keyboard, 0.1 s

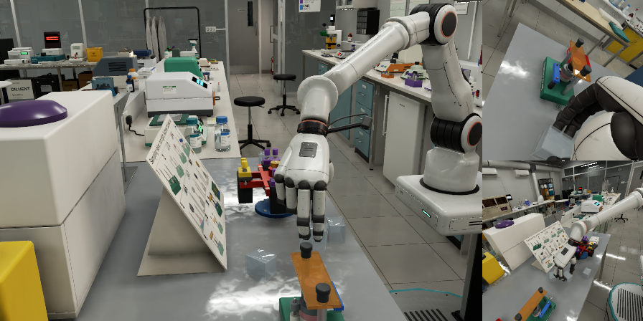R 145 427 837, 0 100 0, -31 0 -95, 34, tips 20 38 176, 34 93 179, 9 94 177, -14 59 82, -30 59 75. Base. Camera 1374, -1 31 95, 100 2 0

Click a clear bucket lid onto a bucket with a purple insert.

> a4 r16 w16 q2 x15 ring 0 0 -1 little -1 1 -2
